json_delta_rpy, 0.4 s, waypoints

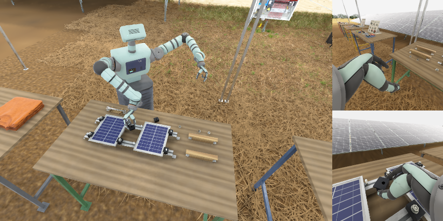R 646 -287 114, 70 -2 -72, -3 -100 0, 19, tips 14 17 105, 14 60 105, 5 38 53. L 524 398 195, 29 -64 -71, -91 -42 1, 34, tips 13 -7 105, 13 -71 105, 5 -36 63. Base. Camera 1361 -487 966, -60 39 -70, 53 85 3

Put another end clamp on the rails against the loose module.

{"right": {"position": {"x": 63.5, "y": -15.6, "z": -1.3}, "rotation": {"roll": 0.4, "pitch": -0.1, "yaw": 31.1}, "grip": 0.05, "thumb": {"thumb_x": 1.6, "thumb_y": 20.0, "thumb_z": -5.0}, "index": {"index_x": 1.7, "index_y": -19.4, "index_z": -5.9}, "middle": {"middle_x": 0.0, "middle_y": -0.5, "middle_z": 0.7}}, "left": {"position": {"x": 0.8, "y": 0.2, "z": -0.6}, "rotation": {"roll": 0.1, "pitch": 0.0, "yaw": -0.5}, "thumb": {"thumb_x": 0.0, "thumb_y": 0.3, "thumb_z": 0.0}, "index": {"index_x": 0.0, "index_y": -0.2, "index_z": 0.0}, "middle": {"middle_x": 0.0, "middle_y": 0.0, "middle_z": 0.3}}, "base": {"forward": 0.2, "left": -0.1, "turn_left": 0.0}}
